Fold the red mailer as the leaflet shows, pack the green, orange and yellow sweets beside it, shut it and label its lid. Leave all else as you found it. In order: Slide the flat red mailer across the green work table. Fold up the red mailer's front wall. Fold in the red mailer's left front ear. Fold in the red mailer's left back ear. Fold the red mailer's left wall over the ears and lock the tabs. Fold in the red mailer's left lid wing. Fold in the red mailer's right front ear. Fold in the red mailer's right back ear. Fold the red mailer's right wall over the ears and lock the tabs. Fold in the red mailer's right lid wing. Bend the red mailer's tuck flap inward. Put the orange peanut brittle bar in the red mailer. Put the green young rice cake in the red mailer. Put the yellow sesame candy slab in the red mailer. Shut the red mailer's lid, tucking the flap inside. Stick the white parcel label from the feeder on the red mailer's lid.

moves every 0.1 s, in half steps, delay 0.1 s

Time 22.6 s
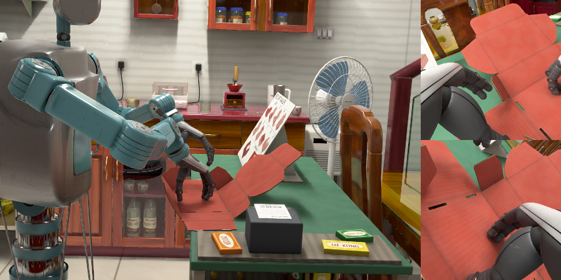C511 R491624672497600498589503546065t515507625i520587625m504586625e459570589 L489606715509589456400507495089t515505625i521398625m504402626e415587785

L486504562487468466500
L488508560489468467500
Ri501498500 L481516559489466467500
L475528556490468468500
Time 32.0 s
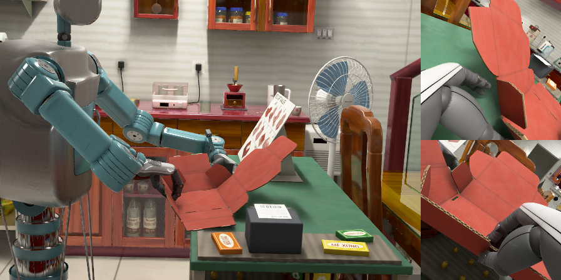C511 R476623668532593518593466511000t515540623i521552624m505554624e449582584 L510620710457528414410488541096t515512623i521394624m504394626e438589768

R508498500498500521500 L491490473495504488500
R517494501496500537500e523470501 L472476482501490483500
R521490502494500544500e528462504 L461474484506480489500
R521488505494500544500t504526487i498483491m499491495e527466508 L457478483509476498500
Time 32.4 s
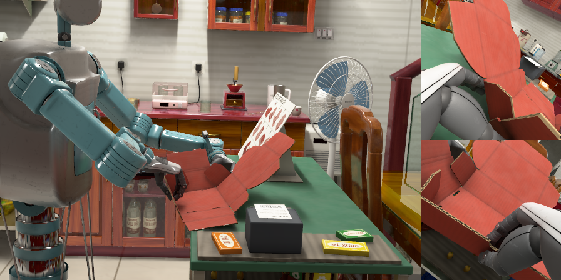C511 R477622668515598516598483511000t515540623i521551624m505553624e451579584 L507617704460531413409497541096t515512623i521394624m504394626e437591766

R521490505494500544500e525468512 L454484480507474505500
R521490505496500539500t505530485i498481490m500490495e522472512 L456490478507474510500
R514490503499500523500t506533482i497480488m501489494 L470492482508478520500
L488492487506484530500e506466536
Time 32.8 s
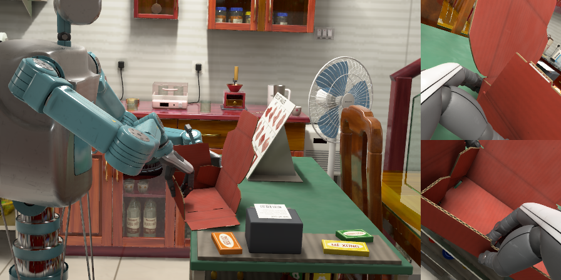C511 R480621668486598511599513511000t514539623i522551624m504553624e456573586 L499614701476535409403491523096t514512623i521393624m504394626e423591778

R504498502501500501500 L499492490504492537500t502500500
Rt507533482 L503490494501498540500i500502501
L506488497501500540500
L507490499500500535500t503500500i500503501m500501500
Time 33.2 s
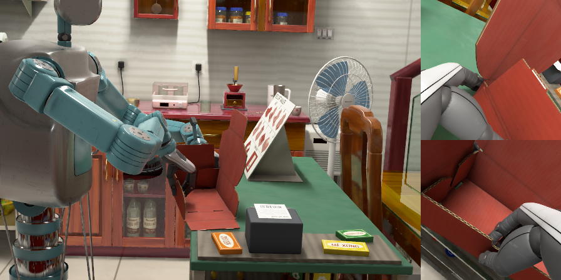C511 R480620669484598512598515512000t514540623i521551624m502553624e457572586 L499611699472530409408466517096t514512623i521393624m504392625e426585783

L506494497499500523500m500502500
R501502501 Lm500503500
L500500500
Lm500504501
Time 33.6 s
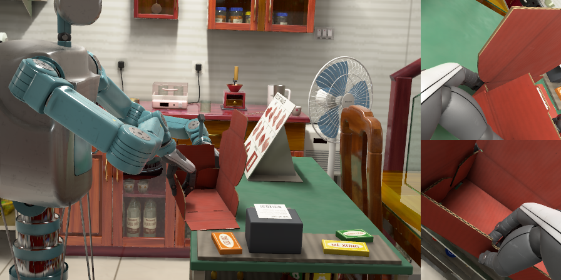C511 R480620669484598512598514512000t514540623i521551624m502553624e457572586 L500610699469526409413454516096t515512623i521394624m504391625e429583782

Lm500504501
Lt502499500m500505501
hold
Lm499505501
Lt501493503i500505502
L505504493503490506500t500489503i500506502m500504501
L510508488504474510500t500486503i500508502
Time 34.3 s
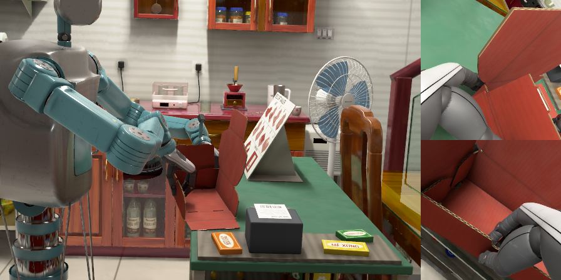C511 R480620669484598512598514512000t514540623i521551624m502553624e457572586 L500610699470526408413454516096t516511623i521395625m504392625e429582783

Rm503488493 L508510485508468506500
L501510483514470495500
L496510484512474481500
Rt506532483i498478488m498489494 L493514487503480470500t502490502i500504501m500502500
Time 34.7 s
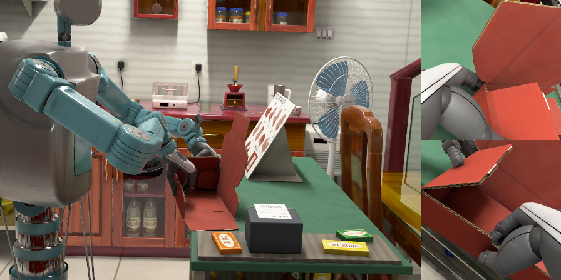C511 R480620668484598512598514511000t515540623i521551624m507553624e457572586 L502612696489533406411454495093t513506624i521400626m504395626e427581785

L492518491497484467500t502489501i500504501m500502500
R501496507501500499500 L492522491496486466500t501488501i500505501m500502500
L495522491498490474500t498487501i499505501m500502500
Lt495486501i500507501m500503500
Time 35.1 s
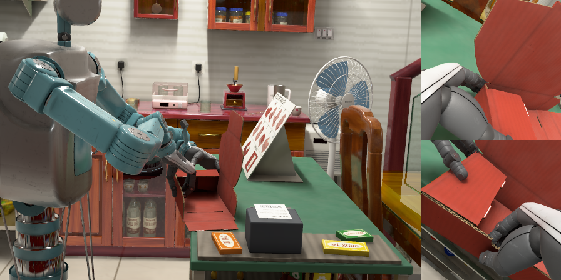C511 R480621668484598511598514511000t514540623i521551624m503553624e457572586 L501613695505530405404474487088t522503624i521402626m504397626e419586785

Lt493485501i500508501m500504500
Lt493484501i500508500m500504500
Lt492482501i500508500m500504500
Lt492481500i500509500m500504500
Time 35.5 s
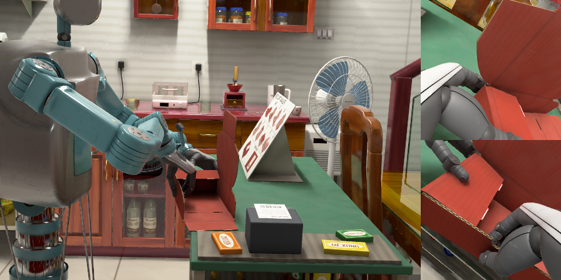C511 R480620668484598511598514511000t514540623i521551624m503553624e457572586 L500613695506529405404476487081t524500625i521406626m504401626e419586784

L502514496t492480500i500510500m500505500
Lt492479499i500511500m500505500
Rt508532482m502488493 Lt492478499i500512500m500506500
Lt492482500i500510500m500505500
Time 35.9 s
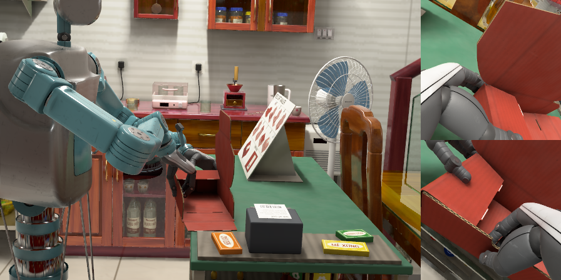C511 R480620668484598511598514511000t514540623i521551624m503553624e457572586 L500613695506529405404476487077t524498624i521408626m504403625e419587784

R504498510500504500500 L510514493503502497500t492488500i500506500m500503500
R508498514500510500500 L521516494503508497500t491491500i500504500m500502500
R513498518501514499500 L526516493504514499500t491493500i500503500m500501500
R513498518501516499500 L528516498504514499500t491495500i500502500
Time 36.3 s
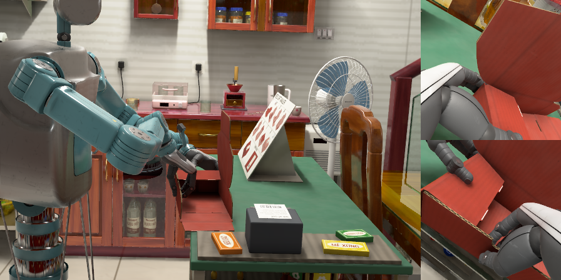C511 R481620669485598512599515507000t514540623i521551624m501553624e457572588 L502613694503529404403477490077t525497624i521407625m504403625e423584785

R511496515 L524516502t491496500i500502500m500501500
R507496510501504499500 Lt491497501i500501501m500500501
Lt491497501
hold
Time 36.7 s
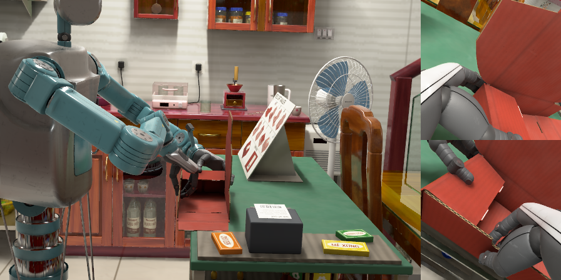C511 R482620670486598513599514500000t514540623i521551624m501552624e458573591 L506613694496530405403477497081t524499624i521405625m505401625e432576786

Li500502500m500501500
Rt507529486i498481490 Lt491494501i500503500
Rt503513496i499492497m502496498 Lt492490500i500506500m500503499
Rt500499500i500501500m500501500
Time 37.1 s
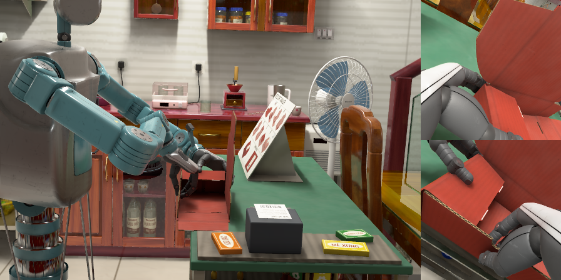C511 R482620670486598513599514500000t514539623i521551624m501552624e458573591 L506614694497530405403477496081t524499624i521405625m505402625e432576786

Rt500499500i500501500 Lt491492501i500504501
R503498506t500499500i500502500m499502500 Lt491494500m500501500
Rt501499500i500502500m499502500 Lt491495500i500502500
Rt502497500i500505500m499505500 Lt491496501i500501500m499500501
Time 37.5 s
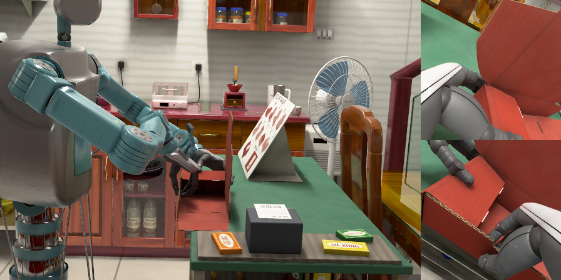C511 R483620671486598513599514500002t513536624i521553624m501554624e458573591 L506614694496530405403477496079t524499624i521407626m505402625e432576786

Rt502489500i500512500m500511500 Lt491496501
Rt502483500i500517501m501516501 L503516503t491496501
Rt501481501i500520501m502519501
Ri500515501m503515501 Lt491492500i499504500
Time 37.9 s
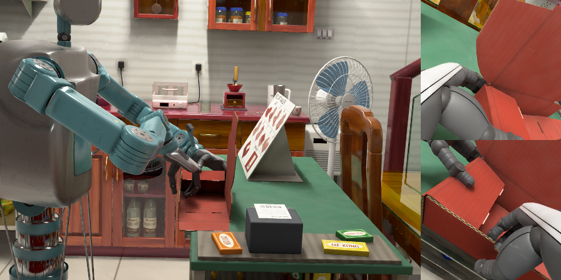C511 R483620671486598513599514500034t515522624i521570625m501570625e458573591 L506614694497530405403477496082t524501624i522405626m504402626e432576786

Ri500509500 Lt491489501i499505501m500502500
hold
Rm501501500 Lt491491501i500504501
Lt491492501i500503500m500501500
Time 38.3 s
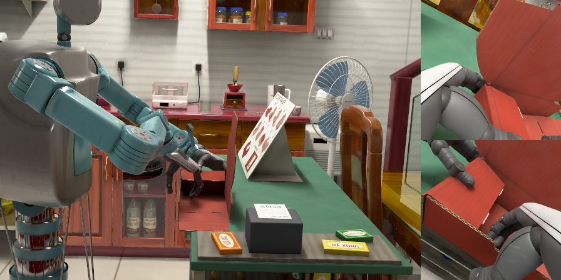C511 R483620671486598513599514500049t515515625i521579625m504579625e458573591 L506614694497530405403477496081t524500624i521406626m504402626e432576786

Lt491491501i500504500
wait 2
R501498499500498500500
R499476501494478500500
R497446503486452497500 Lt491492500i499503500
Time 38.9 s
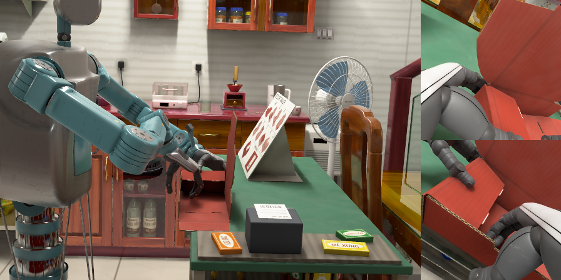C511 R482618671486598511599514506050t515514625i521579625m504579625e459572591 L506614694497530405403477496081t524500624i522406626m504402626e432577786

R495432507483436496500e527434494
R495434510483432496500
R498452521486430497500 Lt491493501i500502501
R504472537492428497500 Lt491494501
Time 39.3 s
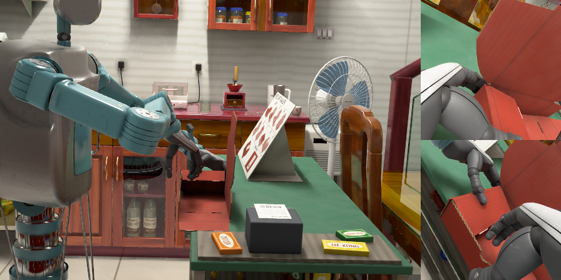C511 R482606672488599494588513545050t515514625i521579625m504579625e463562590 L506614694497530405403477496081t524500624i521406625m504402626e432576786

R509486548494426497500 Lt491495501i500501500
R511490553496424496500 Li500502500
R512492554496424496500 Lt491491501i499504500
R515492554496426496500
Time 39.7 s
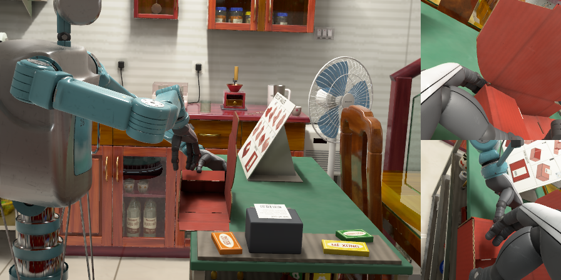C511 R483603682496599485552515584050t515514625i521579625m504579625e466556595 L506614694497530405403477496082t525501624i522406625m504402626e432576786

R516492556496426496500
R516492559496426496500
R511494541497448497500
Lt491492501i500503501
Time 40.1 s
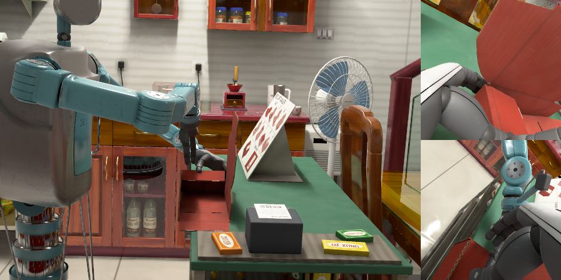C511 R487601695508598483500517599050t515514625i521579625m504579625e468552610 L506614694497530405403477496081t525500624i521406625m504402626e432576786

R503500500 Li500503500
Re501492499
Lt491489500i499505500
Lm500502500
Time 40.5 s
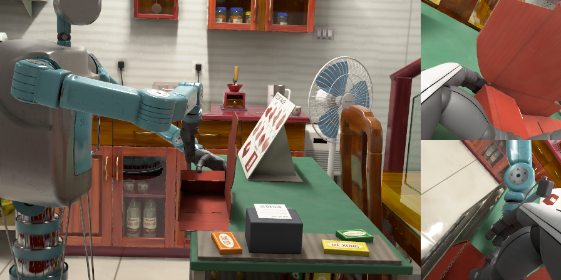C511 R487600695509598483499517599050t515514625i521579625m504579625e468552610 L506614694497530405403477496081t525500624i522406625m504402626e432576786

Lt491490501i499504501
Lt491493501i500503501m500501500
R501502499 Lt491494501i500502501
R503502497 Lt491494501i500501500
Li500502500
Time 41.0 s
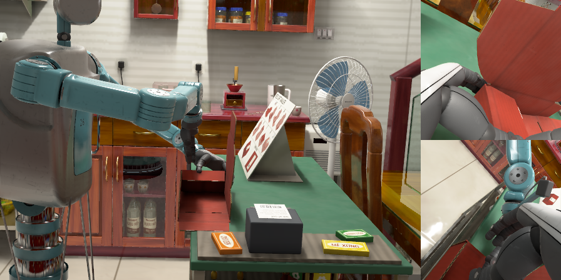C511 R487601695509598483499517599050t515514625i521579625m504579625e468551610 L506614694497530405403477496081t525500624i521406626m505402626e432576786

Lt491491501i500503500
Lt491489501i499505501m500502500
Lt491488501
L500500500500500500500
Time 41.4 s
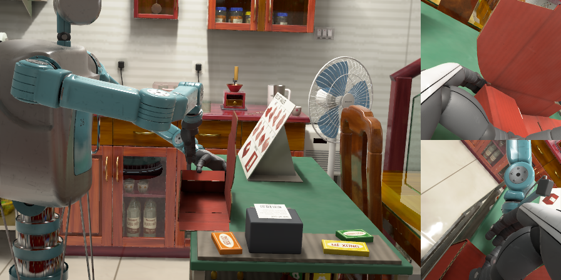C511 R487601695509598483499517599050t515514625i521579625m504579625e468551610 L506614694497530405403477496081t525500624i522406626m505402626e432576786

Li500505500
L503504500t492490500
L504506502
hold
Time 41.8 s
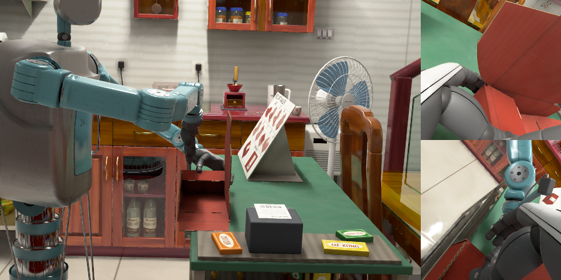C511 R487601695509598483499517599050t515514625i521579625m504579625e468551610 L506613694496529404403476496078t522498625i521407626m504402626e432576786

R500502500 L500500500500500500500
hold
hold
hold
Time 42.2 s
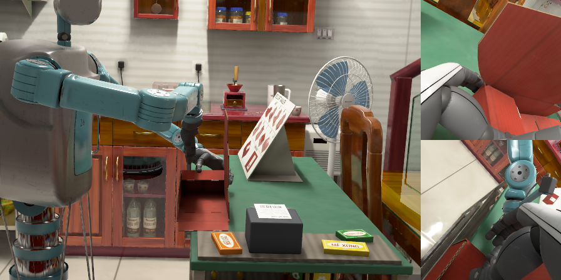C511 R487601695509598483499517599050t515514625i521579625m504579625e468552610 L505612694496528404403475497077t520497625i521407626m504402625e432576786

L500500500500500500500
hold
hold
hold
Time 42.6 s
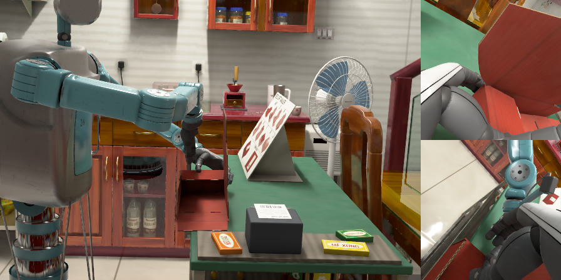C511 R487601695509598483499517599050t515514625i521579625m504579625e468552610 L505612694496528404403475497077t519497625i521407626m505402625e432576786

hold
R501522507504498499500t500506500i500495500m500495500 Lt496493500
R501542513508498500500 Lt496498500i500501500
R499552514511498500500i500495500m500495500 Lt496504500i500498500m500502500
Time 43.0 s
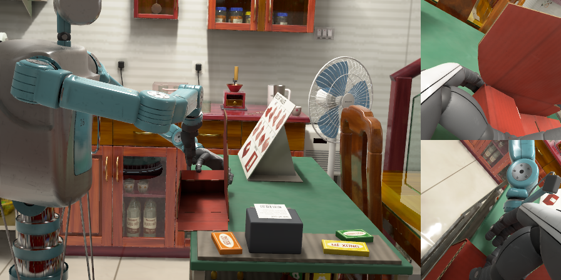C511 R487605696509599486498514599043t515518625i521576625m504576625e467555610 L505612694496528404403475497078t519497624i521407626m504402625e432576786

R501550513511498500500t500505500i500495500m500495500 Lt496505500i500497500
R501546504513498499500t500504500i500495500m500495500 Lt495505500i500497500
R504544496517498498500t499501500i500495500m500495500 Lt497503500i500498500
R506546489520498501500t499498500i500495500m500495500 Lm499503500
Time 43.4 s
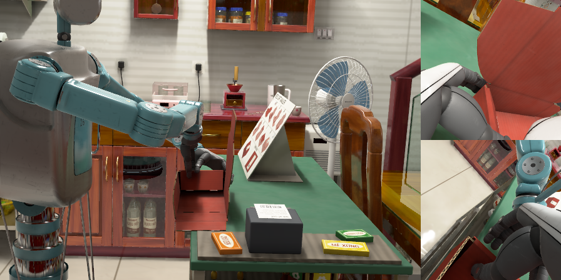C511 R487613698509599494497506600033t516522624i521571625m504571625e466560609 L505612694496528404403475497085t516503625i521404625m505402625e432576786

R506544489520498501500i500495500m500495500 L500504500t499500500i500501500m499501500
R503528492515500502500i500495500m500495500 L503510503503500500500t500494501i500504501m500502500
R500512497511500500500i500495500m500495500 L506518503506498500500t500488501i500508501m500504500
R500504500508500500500i500495500m500495500 L504514502506498503500t499484501i500510501m500505500
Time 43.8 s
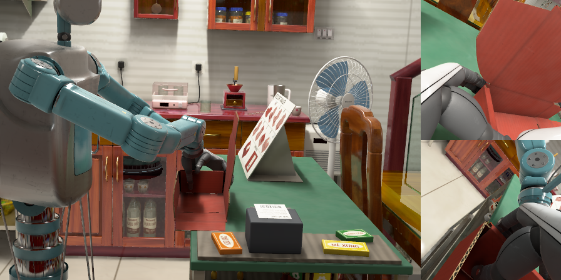C511 R488620697508599507496494600031t515519624i521565625m504565625e463568603 L506613694496529405403475496084t518503625i521405626m504402625e432576786

R501504499507498499500i500495500m500495500 L503508500503500506500t497486501i499507500
R501504499506498500500i500495500m500495500 L501504499501500507500t496489500i499505500
R501504499507500502500i500495500m500495500 L501502499501500507500t496494500i499502500
R500502497507500502500i500494500m500495500 L499502499501500507500t496497500
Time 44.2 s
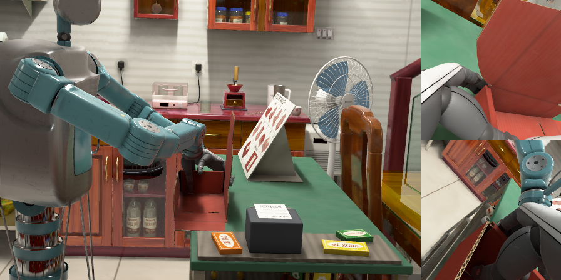C511 R488620697509599511495489599026t514519624i521559626m504559625e461570601 L506614694495531405404472495074t518496625i521410626m504405625e433576785

R500504497506500500500t501509499i500495498m500498499 L500500497500500508500t497499500i499500500m500501500
R500504497506500500500t503525494i499487494m500494496 L500498497501500510500t498500500i500499500
R502504496506500500500t504538487i499479489m501490494 L499498499t499501500
Rt504539485i498476488m501488494 L499498499501502504500m499501500
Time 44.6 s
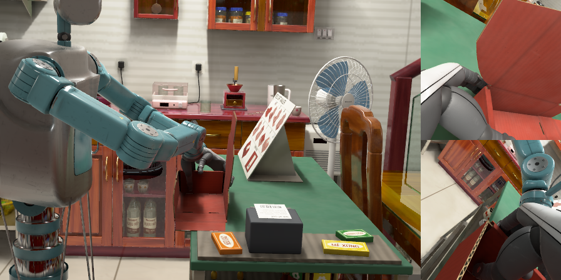C511 R488620697508598516495484599018t515524624i521557625m504557625e460572600 L506613693494531405406466495074t515496625i521409626m505405625e433575785

R503500500503500500500i499474488m501486494 Lt500502500i500499500
R504498499t504527489i500477489m500488495
Rt504529488i498476488m500487495 Lt499502500m500501500
R501500499501500499500t504530487 L497502500499500499500
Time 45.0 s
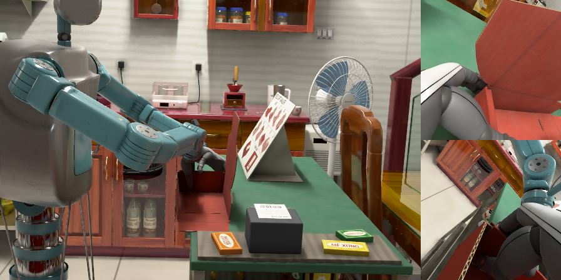C511 R488621697508598518495482598003t515532623i521550624m506551624e460573599 L506613693493531405406465496078t516498625i522407626m504403625e434575785

R503500497510500499500t504531486i498478488 L493508498499498487500
R502502496517498501500 L489512497498498474500
R502502496523496501500 L486516494500500467500
R503502494523498501500 L485520495500500467500
